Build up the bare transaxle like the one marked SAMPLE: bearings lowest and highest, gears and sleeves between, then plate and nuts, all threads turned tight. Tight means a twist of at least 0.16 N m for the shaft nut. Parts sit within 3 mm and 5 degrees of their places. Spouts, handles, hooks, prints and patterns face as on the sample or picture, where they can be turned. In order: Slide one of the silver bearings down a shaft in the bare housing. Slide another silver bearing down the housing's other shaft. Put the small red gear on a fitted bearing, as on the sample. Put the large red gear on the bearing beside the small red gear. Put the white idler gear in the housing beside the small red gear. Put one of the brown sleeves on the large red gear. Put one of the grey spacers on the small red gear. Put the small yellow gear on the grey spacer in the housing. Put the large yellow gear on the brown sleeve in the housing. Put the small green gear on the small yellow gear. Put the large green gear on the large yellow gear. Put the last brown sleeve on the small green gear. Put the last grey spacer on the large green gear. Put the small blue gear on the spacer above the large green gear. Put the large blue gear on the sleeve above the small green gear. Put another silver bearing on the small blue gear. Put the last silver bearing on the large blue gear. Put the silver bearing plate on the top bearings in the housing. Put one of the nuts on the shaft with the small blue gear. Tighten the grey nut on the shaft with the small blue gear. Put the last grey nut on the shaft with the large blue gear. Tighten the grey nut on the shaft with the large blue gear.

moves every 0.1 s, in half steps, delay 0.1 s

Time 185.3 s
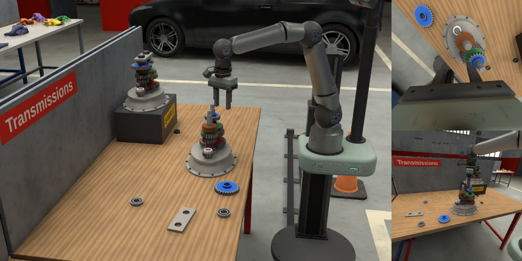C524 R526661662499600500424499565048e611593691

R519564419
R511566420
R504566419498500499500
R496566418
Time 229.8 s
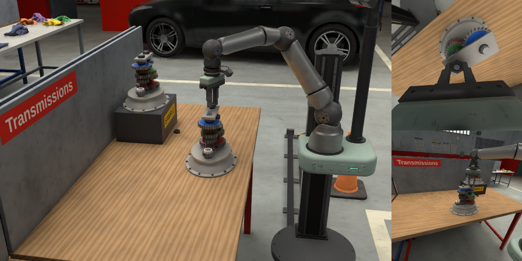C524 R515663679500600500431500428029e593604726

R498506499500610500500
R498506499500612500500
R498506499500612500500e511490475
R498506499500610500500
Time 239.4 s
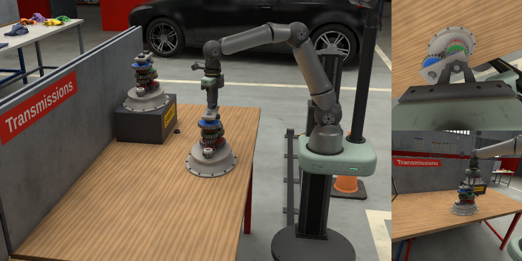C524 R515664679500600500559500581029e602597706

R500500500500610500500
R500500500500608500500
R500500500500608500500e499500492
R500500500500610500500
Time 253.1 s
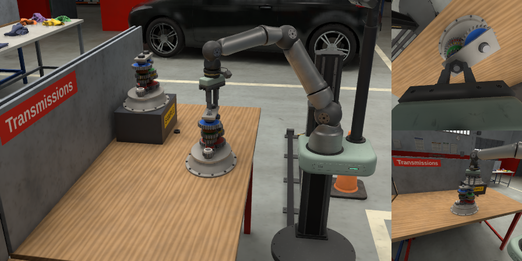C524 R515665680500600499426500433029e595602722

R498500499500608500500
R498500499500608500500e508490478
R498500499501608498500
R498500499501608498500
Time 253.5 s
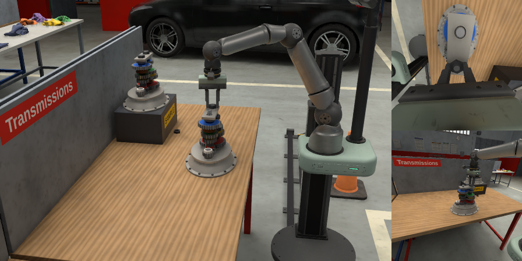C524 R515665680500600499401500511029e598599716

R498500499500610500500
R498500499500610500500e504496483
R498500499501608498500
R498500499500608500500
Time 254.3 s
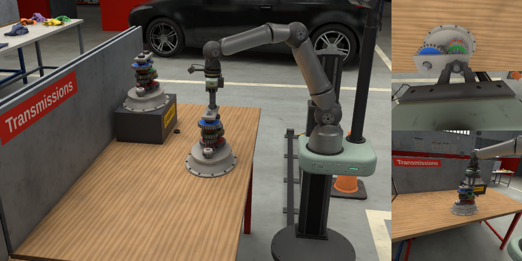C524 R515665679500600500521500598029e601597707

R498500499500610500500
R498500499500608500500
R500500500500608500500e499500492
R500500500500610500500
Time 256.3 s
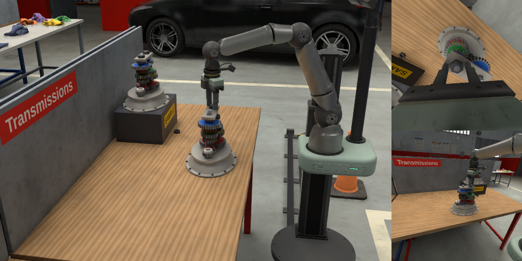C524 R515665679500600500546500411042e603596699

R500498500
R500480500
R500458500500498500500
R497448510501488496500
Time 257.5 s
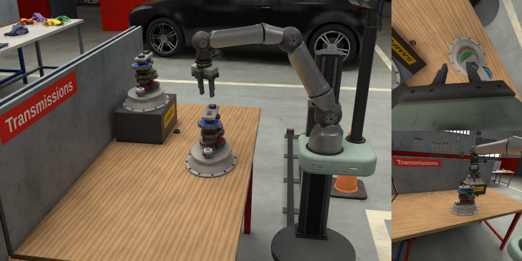C524 R510657692509599511577500436045e593601701

R480524541510466495500
R479526543510468495500
R479526543511468496500
R479528543511466496500
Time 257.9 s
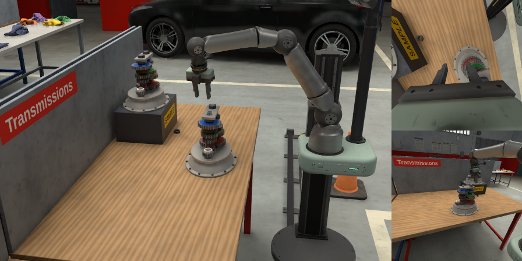C524 R505662702510597521591500458045e589604703

R479528543511466496500
R476530543513466498500
R476532543513466498500e493506515
R476532543511466499500
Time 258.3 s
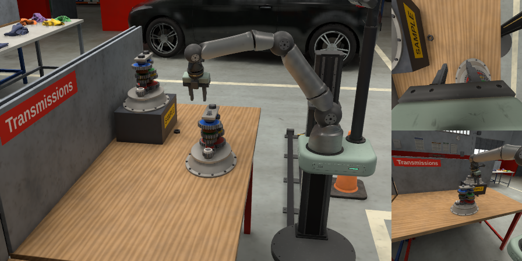C524 R500668711506595531599500483045e586605704

R477532546510468501500
R478532541511466502500
R475534542511466502500
R476536540511468502500
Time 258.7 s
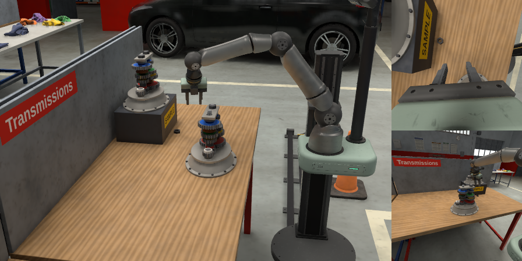C524 R495676721496592540600500509045e586606707

R475536539513466503500
R476534537512466505500
R476534537509466505500
R476534537510466506500
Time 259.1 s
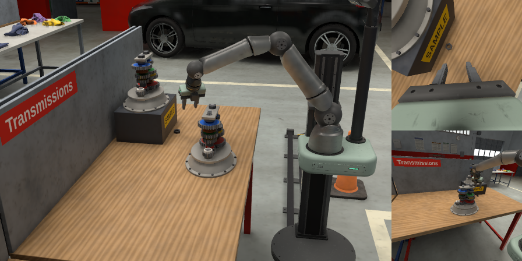C524 R489684730484587546594500535045e585606709

R476534535510466506500e502502520
R477534533510468506500e502502523
R477534533509468508500
R475534529509466508500
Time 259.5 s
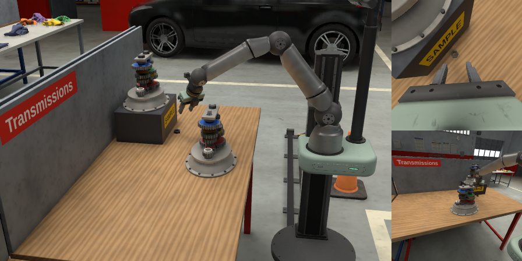C524 R484691738468583546582500557045e586607713

R477536530509466508500
R475542529508466509500
R475550529508466509500
R479554524505474507500
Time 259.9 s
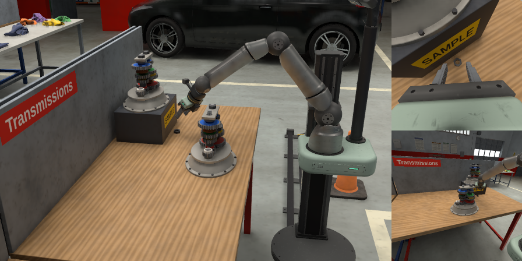C524 R478700744451577541564500577045e584608716

R484552515502484504500
R489532507500492503500
R496514502
hold
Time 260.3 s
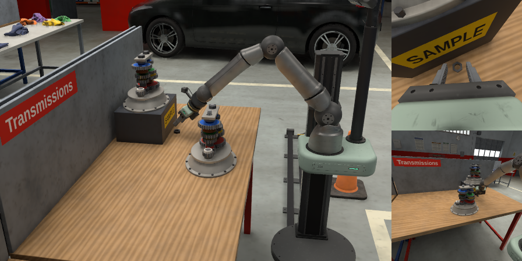C524 R475710748443575535552500585045e580612717

hold
hold
R496514502
R492530506e480518499
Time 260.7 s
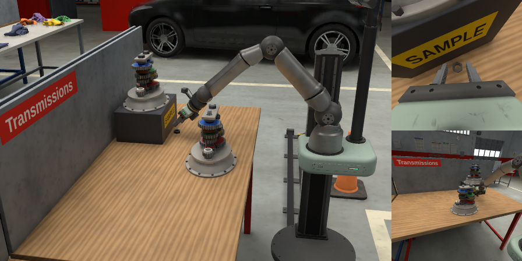C524 R474711748443574535552500585045e579612717

R489536507e479520497
R492532506e480520493
R496530502e482516490
R499522502e488510490
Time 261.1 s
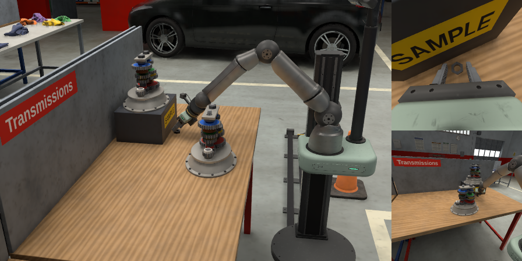C524 R473719750443575535552500585045e575616716

Re492504493
R500504500
hold
R500500500500500500460
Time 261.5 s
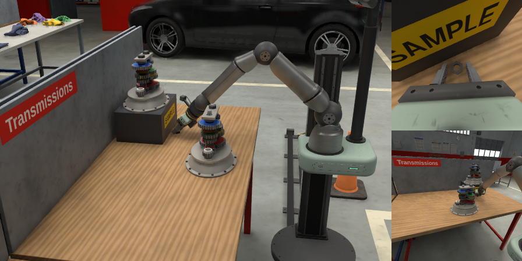C524 R473721750443575535552500585045e573618715

R500498500500500500460
R500498500500500500463
R500500500
R500496500
R501476498
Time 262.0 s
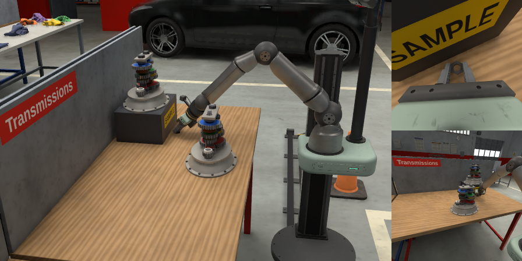C524 R473721750443575535552500585029e573618715

R505452494
R517434477500498500500
R528424458500496500500e557452501
R537424445500494500500
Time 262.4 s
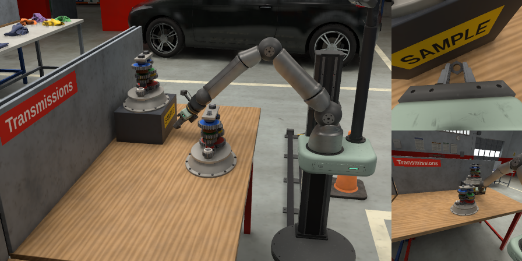C524 R474711747443574534552500586029e579612716

R542432439
R542434433500494497500
R540436432500494497500
R542436433500494500500
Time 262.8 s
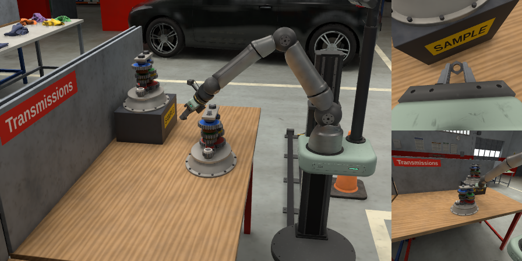C524 R483695734442575532548500588029e593602713

R538436428500494500500
R534436429498496499500
R530436428498496499500
R525438424500496500500
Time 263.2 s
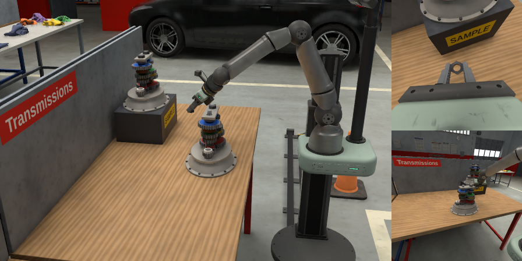C524 R492681719441575530545500589029e606595708

R522442419500496500500
R519446416
R518448415500498500500
R517454412502498501500e515496489
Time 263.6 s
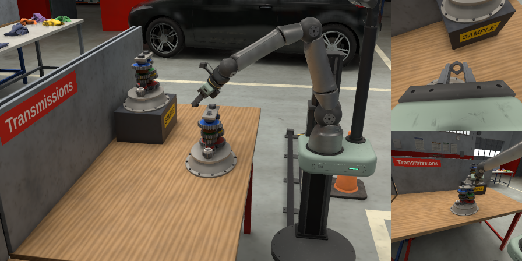C524 R497668701440575528542500591029e615591703

R520458409
R526462411500498500500
R531468408
R539476412500498500500
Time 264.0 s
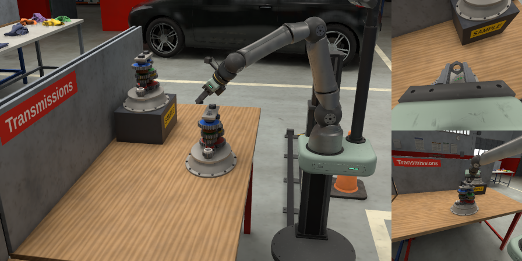C524 R502658681439574527541500591029e618591700

R537486416
R529500438500498500500
R518514463500498500500
R509512484
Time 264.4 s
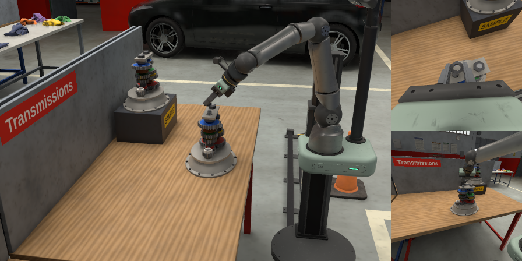C524 R510655663439574527540500592029e619590696

hold
R500502500
hold
R500502500
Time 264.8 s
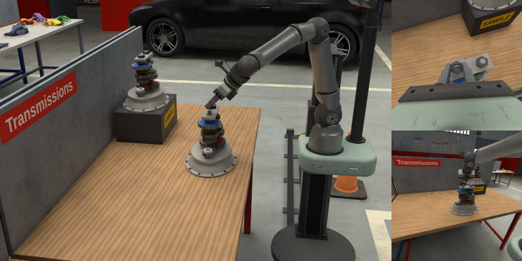C524 R511657661439574526539500592029e619591696

R499510502
R500518500
R500518500
R500514500
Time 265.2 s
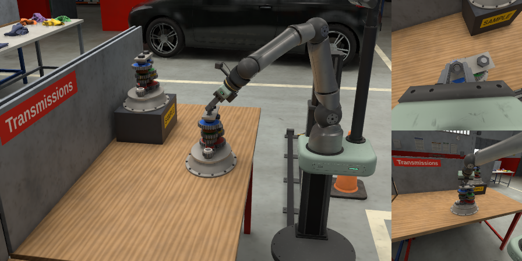C524 R511659661439574526539500592029e619591696

hold
hold
hold
R500506500
R500510500500500500512
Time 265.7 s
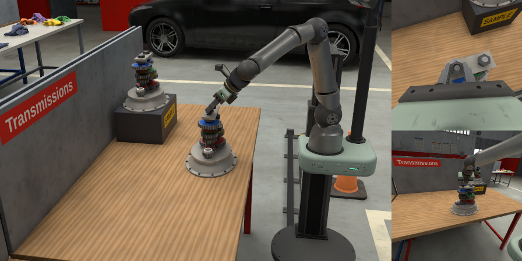C524 R511661661439574526539500592029e618591696

hold
R500502500
hold
hold
R500502500497500492500
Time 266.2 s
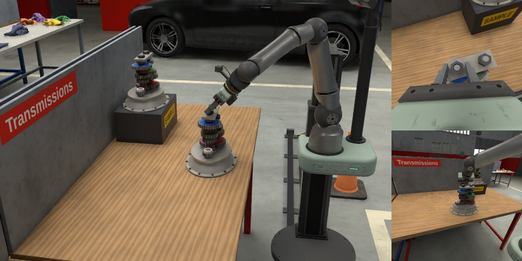C524 R511662661439574526539500592041e618591695

R500504500492500482500
R500504500488500474500
R501504498486500467500
R501504498485500466500e457512516
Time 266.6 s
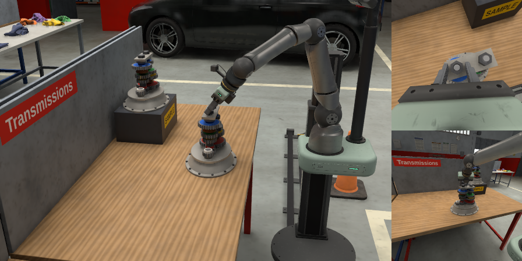C524 R511663661448583522539500592041e615592696

R500504500485500466500
R502504501485500466500
R503504497485500466500
R501502498486500464500
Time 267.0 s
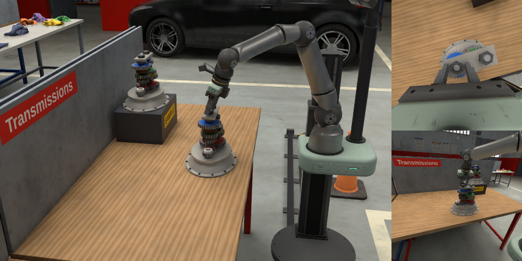C524 R511663661472595512539500592041e605595699

R501500498486500467500
R500502500488500474500
R503500500492492482500
R501500498498454490500
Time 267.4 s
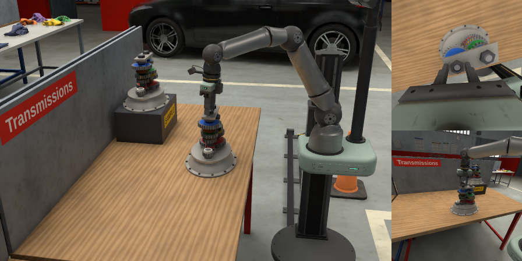C524 R512664661496600502539500592041e595600701

R500500500500412497500e486510520
R499502502500394500500
R500500503500392500500
R501500498500392500500e489508522
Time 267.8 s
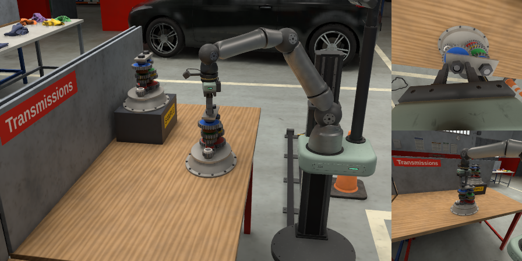C524 R512664661500600500484500599041e591602705

R500500500500390500500
R499500502500390500500
R501500498500392500500e485512524
R500502500500392500500
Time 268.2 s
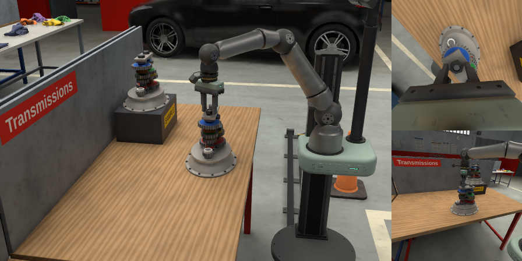C524 R512664661500600500416500554041e589604709

R500500500500392500500
R500500497500390500500e483518523
R500500500500390500500
R499500502500392500500
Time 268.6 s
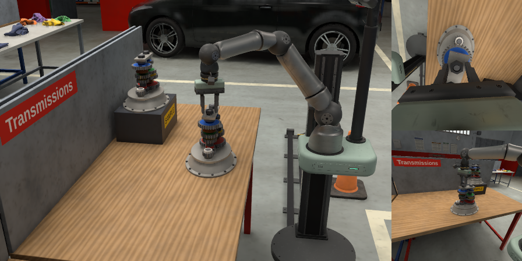C524 R512664661500600500403500474041e585607714

R500500500500392500500e478522526
R500502500500392500500
R499500502498392499500
R501498498500390500500
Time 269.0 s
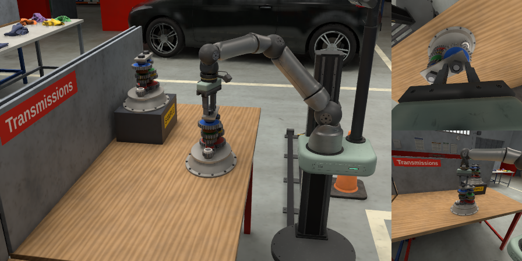C524 R512664661500600500454500411041e580612720

R500502500500390500500e476528522
R502502501500392500500
R499500502498400499500
R500498500500438500500
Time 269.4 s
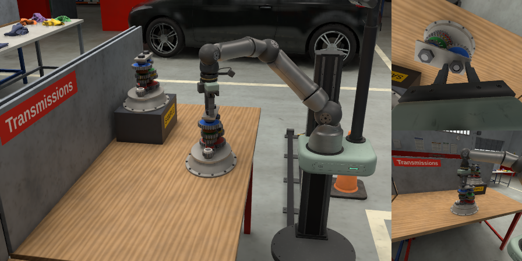C524 R512664661500600500536500407041e576618724

R498500499500480500500
hold
R500502500500500500460
hold
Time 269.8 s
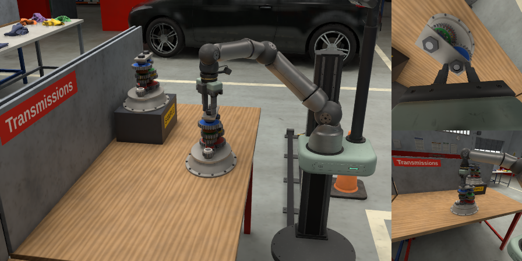C524 R512664661500600500560500420041e574620725

hold
hold
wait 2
R500502500500508500500
R500502500500546500500
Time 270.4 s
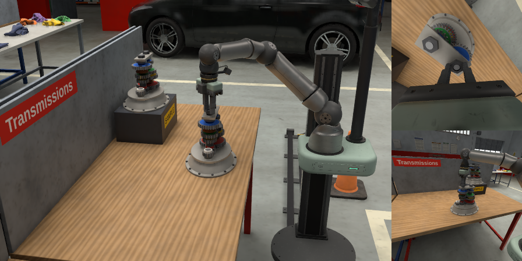C524 R512664661500600500560500420029e574620725

R500502500500588500500e516482490
R500504500500606500500
R500504500500608500500
R501504498500610500500
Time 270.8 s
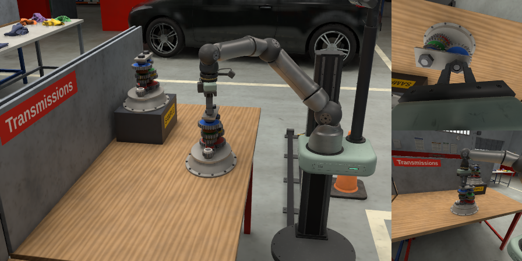C524 R512664661500600500498500400029e577616723

R501504498500610500500e520478480
R501504498500608500500
R501504498500608500500
R500504497500608500500
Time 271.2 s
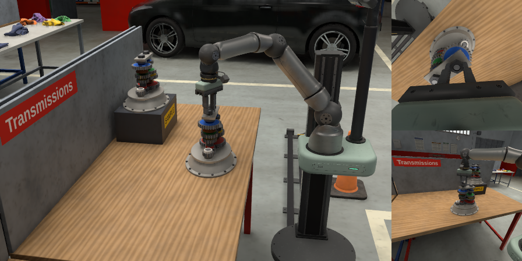C524 R512664661500600500425500434029e582610718

R500504497500610500500e514484478
R500504497500610500500
R500504497500608500500
R500504497500608500500
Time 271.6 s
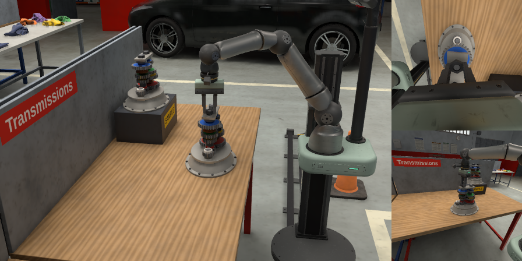C524 R512664661500600500401500512029e586606713

R500504497500610500500e510490479
R497504497500610500500
R497504497500608500500
R497504497500608500500
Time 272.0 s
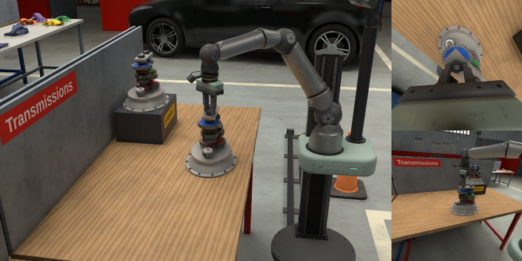C524 R512664661500600500443500582029e590603708

R497504497500610500500e506494481
R497504497500610500500
R498502499500608500500
R497502500500608500500
